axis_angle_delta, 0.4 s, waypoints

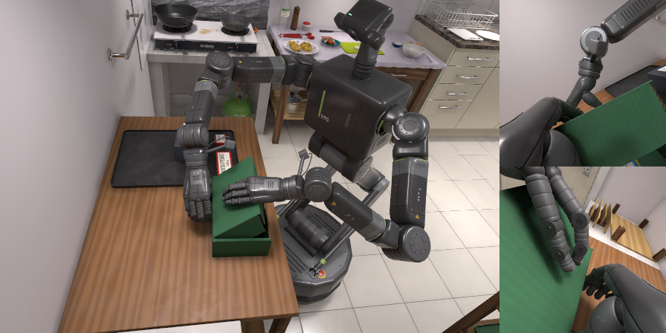R 590 -26 64, -16 12 -98, 62 79 0, 61, tips 14 9 124, 21 85 125, 4 84 125, -13 85 121, -28 87 109. L 510 36 125, 18 -46 -87, -75 51 -42, 96, tips 15 11 123, 21 -102 126, 4 -107 125, -12 -107 122, -28 -104 103. Base. Camera 934 473 801, -52 -53 -68, -77 63 10

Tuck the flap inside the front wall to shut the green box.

right position: -0.1 0.1 0.0; rotation: 0.36 0.52 0.78 0.2; gripper: 6.1; thumb: 0.3 -0.1 0.0; index: 0.0 0.0 0.0; middle: 0.0 0.0 0.0; ring: 0.0 0.0 0.0; little: 0.0 0.0 0.0
left position: -3.0 2.0 0.8; rotation: -0.85 -0.04 0.53 0.2; thumb: 0.0 -0.3 0.1; index: 0.0 -0.4 -0.2; ring: 0.0 0.0 0.0; little: 0.0 0.0 0.0
base: 0.0 0.0 0.0
